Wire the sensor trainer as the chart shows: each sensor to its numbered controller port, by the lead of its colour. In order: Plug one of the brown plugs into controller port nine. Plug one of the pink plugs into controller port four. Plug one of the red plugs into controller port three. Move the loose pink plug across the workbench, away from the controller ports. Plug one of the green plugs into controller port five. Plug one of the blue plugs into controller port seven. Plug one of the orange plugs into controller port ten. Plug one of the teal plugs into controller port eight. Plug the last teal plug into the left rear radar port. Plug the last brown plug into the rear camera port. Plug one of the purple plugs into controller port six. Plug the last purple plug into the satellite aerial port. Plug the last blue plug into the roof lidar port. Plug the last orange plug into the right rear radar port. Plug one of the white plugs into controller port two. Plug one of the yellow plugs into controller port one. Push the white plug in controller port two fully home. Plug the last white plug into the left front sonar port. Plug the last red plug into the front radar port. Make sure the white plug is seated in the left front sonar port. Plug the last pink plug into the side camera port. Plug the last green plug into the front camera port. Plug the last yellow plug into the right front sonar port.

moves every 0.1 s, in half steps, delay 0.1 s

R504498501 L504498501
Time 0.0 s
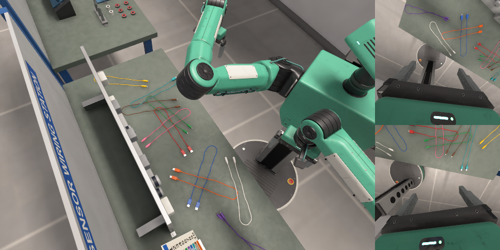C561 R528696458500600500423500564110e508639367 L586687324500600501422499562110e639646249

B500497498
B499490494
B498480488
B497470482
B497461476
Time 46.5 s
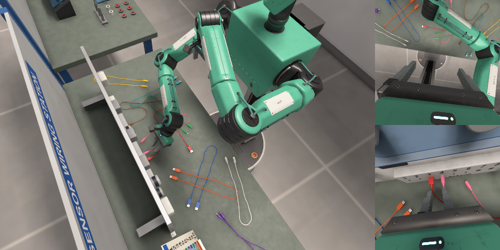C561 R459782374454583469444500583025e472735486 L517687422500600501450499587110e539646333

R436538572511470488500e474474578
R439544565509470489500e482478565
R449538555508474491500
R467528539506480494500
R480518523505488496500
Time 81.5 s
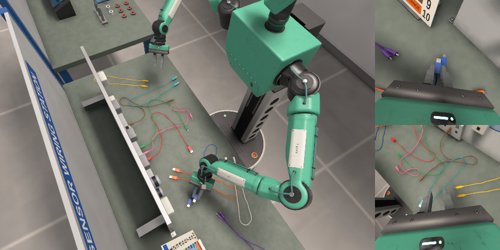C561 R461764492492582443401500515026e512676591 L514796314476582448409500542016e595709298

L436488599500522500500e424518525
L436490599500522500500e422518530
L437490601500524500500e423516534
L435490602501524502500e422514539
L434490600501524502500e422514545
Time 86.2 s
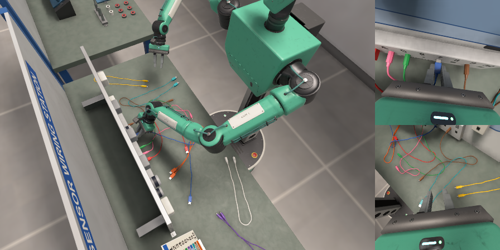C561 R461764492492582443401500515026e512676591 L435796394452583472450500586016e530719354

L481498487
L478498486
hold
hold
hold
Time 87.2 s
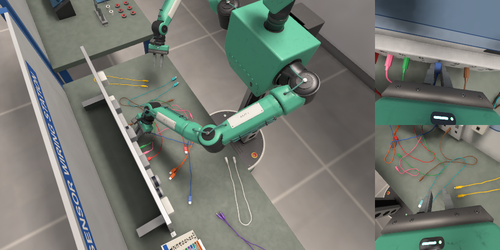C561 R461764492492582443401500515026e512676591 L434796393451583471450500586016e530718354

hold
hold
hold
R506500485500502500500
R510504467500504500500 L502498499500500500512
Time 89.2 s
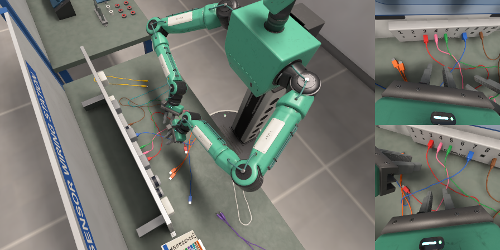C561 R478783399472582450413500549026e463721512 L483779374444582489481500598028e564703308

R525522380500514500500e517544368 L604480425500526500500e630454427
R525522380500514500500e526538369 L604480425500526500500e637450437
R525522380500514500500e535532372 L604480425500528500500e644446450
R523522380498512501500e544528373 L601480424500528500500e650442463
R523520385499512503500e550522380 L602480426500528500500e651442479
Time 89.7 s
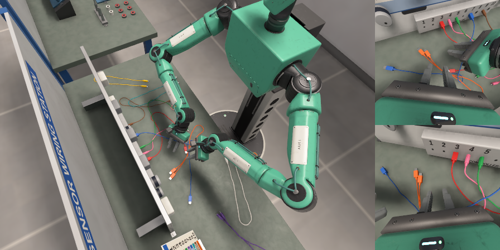C561 R484789365466582454420500560026e471731476 L511774353443582504507500600028e603689292

R521518398501512502500e552514392 L602480426500526500500e652444494
R517516412500510500500e551508407 L600478427500524500500e659462510
R511512437498508501500e540504436 L600478427500522500500e663482528
R505506465498504501500 L600480428498518501500e657490540
R500502487 L599480429498514501500e644496553
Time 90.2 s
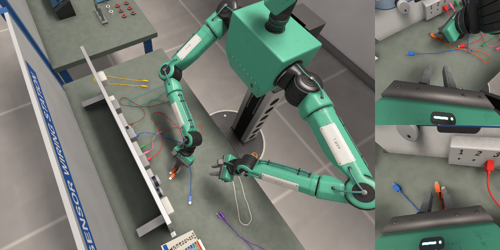C561 R488794343461582458426500567026e483734454 L539768332445582516528500596028e648681296

L595480430500512500500
R499498503 L586482435500510500500
L575484446498508501500
L554490461497506499500
L535492478499504498500
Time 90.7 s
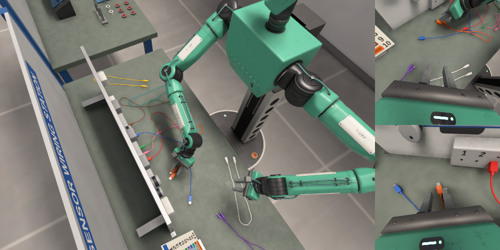C561 R488794343461582457426500567026e483734454 L562764315446582521537500593028e675681311

L516496490
hold
hold
hold
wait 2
R499498504 L499498504
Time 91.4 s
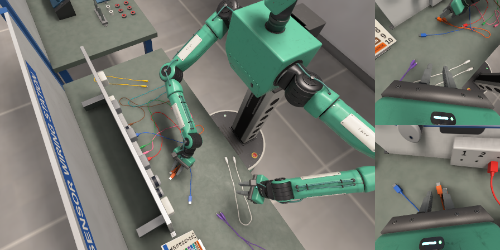C561 R488794343462582457426500567026e483734454 L563764314447582521537500593028e677681313

R497498505 L497498505
hold
R501498504
L501498504
hold
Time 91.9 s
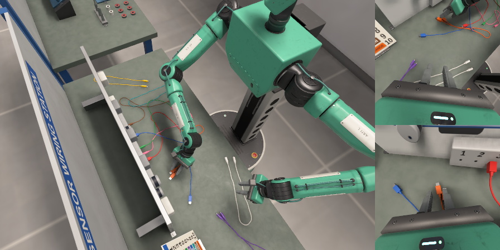C561 R488794343462582457426500567026e483734454 L563764315447582521537500593028e676681312

R498500501
R492508496
R488516489500496500496
R482526483500494500500
R478532480500494500500
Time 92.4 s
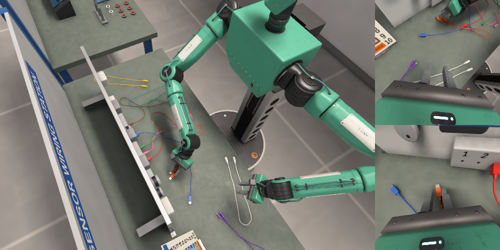C561 R484799340463582457424500565022e484734453 L563764315447582521537500593028e676681312

R484534484
R491528491
R495518497498498501500
R498510501
R504504507500500500500
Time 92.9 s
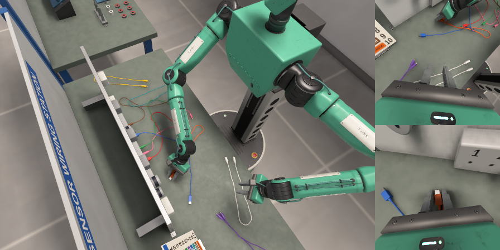C561 R482805338464582456423500563022e487736451 L563764315447582521537500593028e676681312

R508498512
R511498515
R512498517e494500506
R510500516e494498506
R508498512
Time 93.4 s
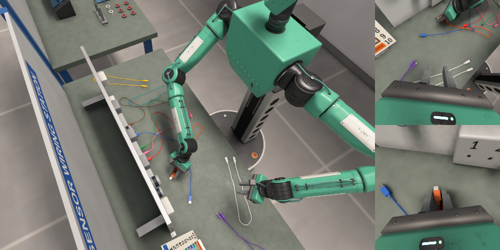C561 R485805341463582456423500564022e486736453 L563764315447582521537500593028e676681312

hold
hold
hold
R503498503
R504498507
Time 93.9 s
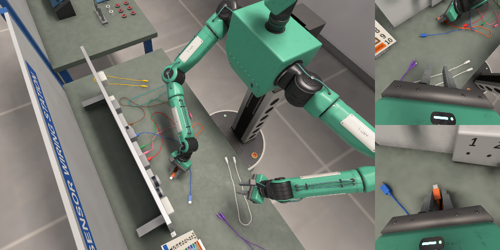C561 R486805342463582456423500564022e486737453 L563764315447582521537500593028e676681312

hold
hold
R501498502500500500477
hold
hold
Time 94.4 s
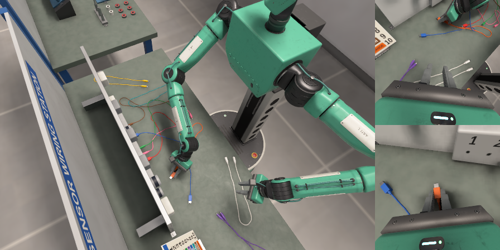C561 R486805342464582456423500564016e486737454 L563764315447582521537500593028e676681312

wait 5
R501490504
R504480507
R506460511
R508442516
R511422526500504500500e471474514
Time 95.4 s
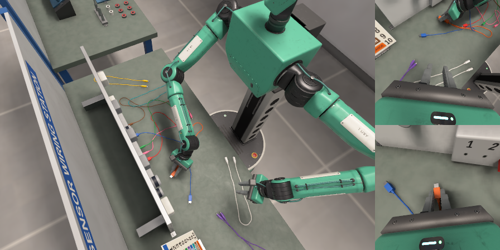C561 R487799343464582456423500564016e483735456 L563764315447582521537500593028e676681312

R511406534500506500500e466468518
R513394540500506500500e466466518
R510392547500508500500e465464520
R498404558500508500500e465468528
R487422570500510500500e466474543
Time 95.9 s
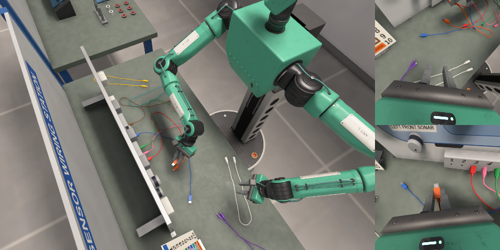C561 R490773354461582457426500568016e473726463 L563764315447582521537500593028e676681312

R469444584500512500500e465480560
R455462597501512502500e465486579
R444474605500512500500e466486594
R439482609500512500500e471486602
R438486611501514502500e477486607
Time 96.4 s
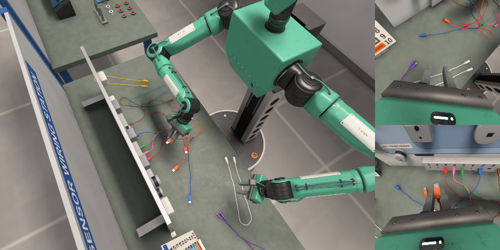C561 R479761378457582461434501575016e463722487 L563764315447582521537500593028e676681312

R440486611500514500500e484482609
R439490607500512500500e492480608
R439500603500512500500e498480608
R439522594500512500500e506486601
R437542584500510500500
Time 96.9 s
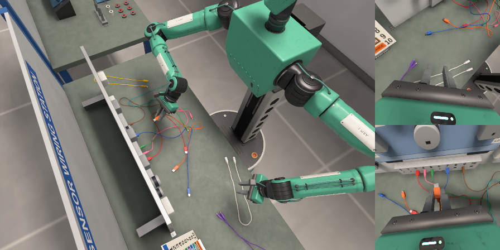C561 R461760410452581467444501583016e462717517 L563764315447582521537500593028e676681312

R438562573501508502500
R437576565501506502500
R437584559500506500500
R437582553500506500500e517506539
R439574537e511506520
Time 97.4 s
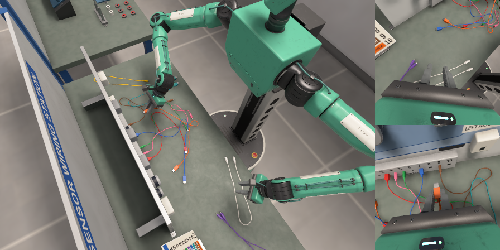C561 R445779425450581470449500586016e468719533 L563764315447582521537500593028e676681312

R441562520500502500500e505510503
R445548499e499512484
R451534485e494510470
R458520480
R467510484
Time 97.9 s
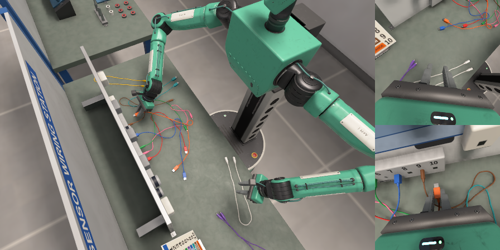C561 R429794426450582471450500587016e468721530 L563764315447582521537500593028e676681312

R480504490
R490500495
R495498497
hold
hold
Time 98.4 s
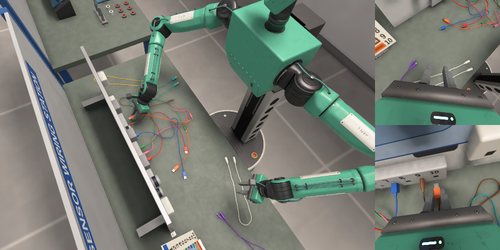C561 R425794424450581471450500587016e467722527 L563764315447582521537500593028e676681312

hold
hold
hold
hold
hold
R492498501
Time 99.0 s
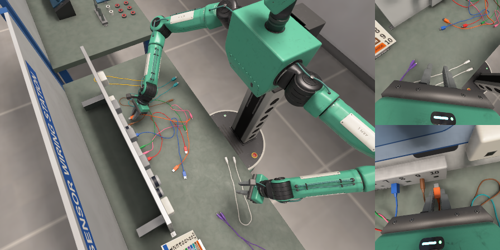C561 R425794424450581471450500587016e467722527 L563764315447582521537500593028e676681312

R484498497
R481496494
R480498492
R483498493
R487498494
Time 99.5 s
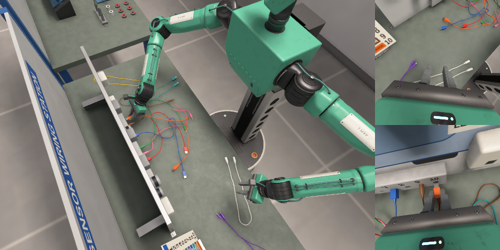C561 R420794422450581471450500587016e466722525 L563764315447582521537500593028e676681312

hold
hold
hold
R498498501
R498498501
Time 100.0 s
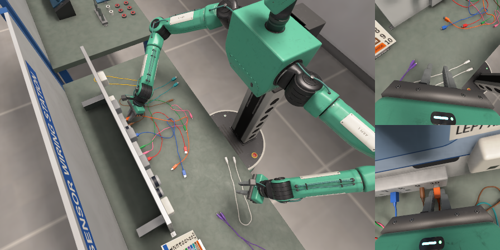C561 R420794422450582471450500587016e466722524 L563764315447582521537500593028e676681312

R490498495
R482498491
R480498490
R477498489
R483498493
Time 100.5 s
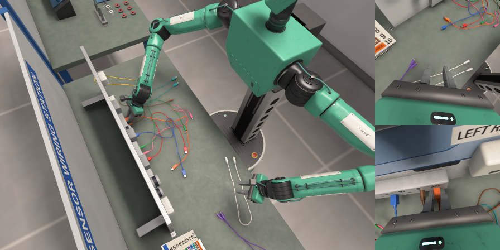C561 R418794421451582472450500587016e465722522 L563764315447582521537500593028e676681312

R483498493
L498498501
hold
hold
R493498498e497496499
R501498502
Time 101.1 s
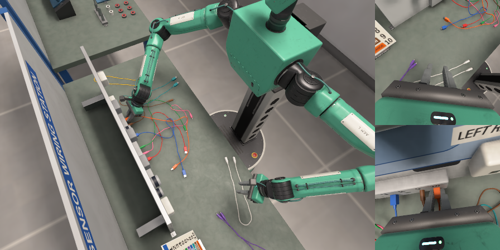C561 R418794421450582472450500587016e465721522 L563764315447582521537500593028e676681312

R503498503
hold
hold
hold
hold
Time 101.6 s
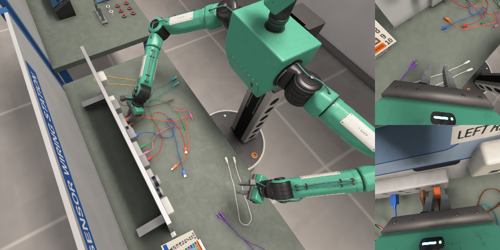C561 R418794421450581471450500587016e465721523 L563764315447582521537500593028e677681312

R503498503
hold
hold
R503498503
R503498501500500500512
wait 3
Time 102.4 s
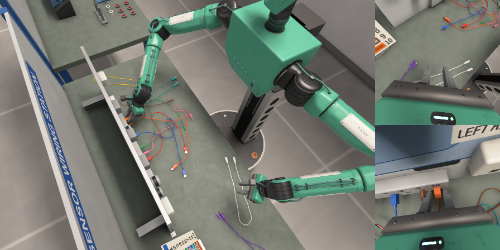C561 R418794421449581471450500587028e465721523 L563764315447582521537500593028e677681313

R499498504
R504492507
R514484510
R530472520
R546466531500496500500
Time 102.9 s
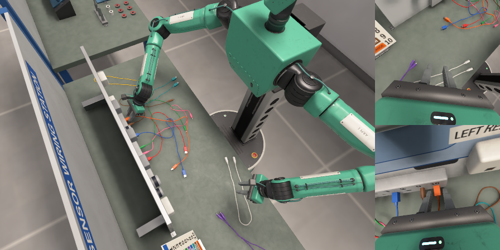C561 R422791423449581471450500587028e466720526 L563764315447582521537500593028e677681313

R565468548500486500500
R577474565500472500500e518464587
R582488580500456500500e526450603
R580500589499444498500e536442608
R580510594499434498500e541434604
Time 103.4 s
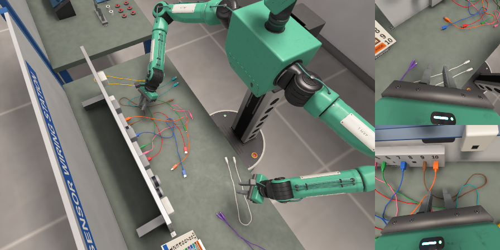C561 R444786443464582455422500562028e472709551 L563764315447582521537500593028e677681313

R577512592500430500500e541430590
R568512583500436500500e533434567
R558510571499446498500e523442545
R551510565499452498500e517448532
R547510560500454500500
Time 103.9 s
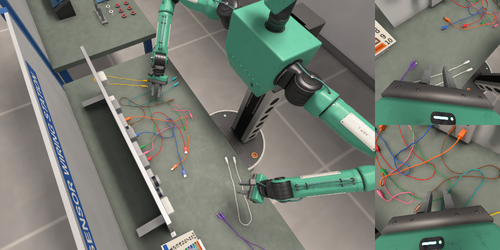C561 R461790464493582443401500513028e481693568 L563764315447582521537500593028e676681312

R545508559500456500500
R545508559500458500500
R548510562500454500500
R557512570500446500500
R561510570500440500500
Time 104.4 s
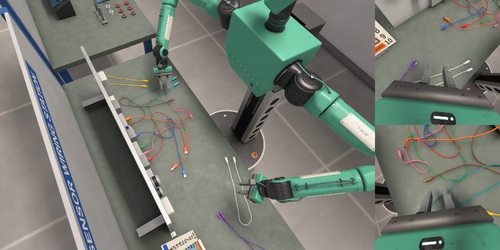C561 R475793481518582445405500468028e488687576 L563764315447582521537500593028e676681312

R558508567500434500500
R549506559500430500500
R535506541500428500500
R520504523500426500500
R508502510502426499500e454516458
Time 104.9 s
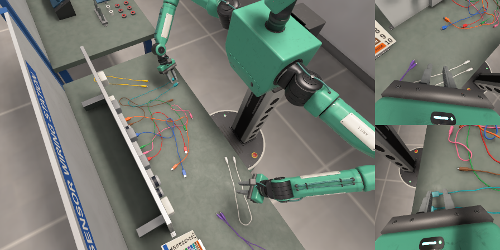C561 R485794492549581468445500416028e488689575 L563764315447582521537500593028e676681312

R501500504503426501500e447512448
R500498500501428502500
R500498500500428500500
R502500499500428500500
R502500499501428502500e458512442
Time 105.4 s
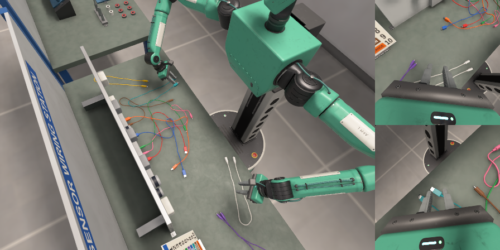C561 R485794492558582502505500400028e475693561 L563764315447582521537500593028e676681312

R501498502501428502500
R500498500500430500500
R503500501500438500500e470508447
R503500501500448500500
R500498500501464502500
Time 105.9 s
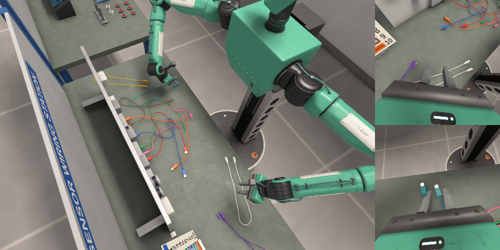C561 R485794492546582535562499421028e466695548 L563764315447582521537500593028e676681312

R501498502501478502500
R503498501500490500500
R503500501
R501500502
hold
hold
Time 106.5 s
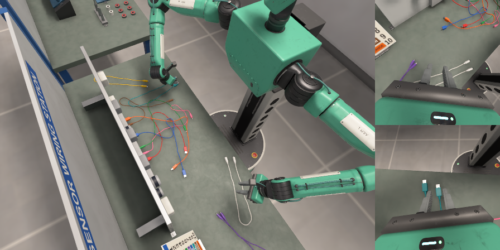C561 R485794492541582540569500428028e465695545 L563764315447582521537500593028e676681312

hold
hold
R500500500
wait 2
R501502502
R503512501
R505526503500502500500
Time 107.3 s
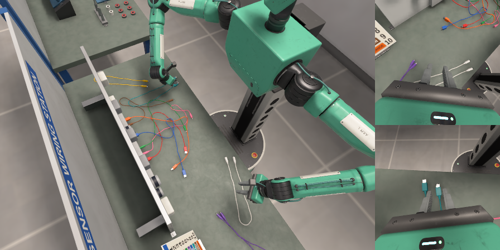C561 R485795492542582540569500428028e465696545 L563764315447582521537500593028e676681312

R506538506500504500500
R506542506
R506532506e496510487
R504520505
R503510503
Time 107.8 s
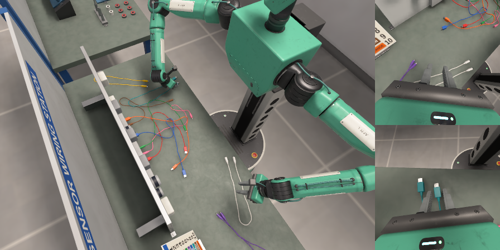C561 R486805493542582539568500426028e465700542 L563764315447582521537500593028e676681312

R503502501
R503502501500500500472
hold
hold
hold
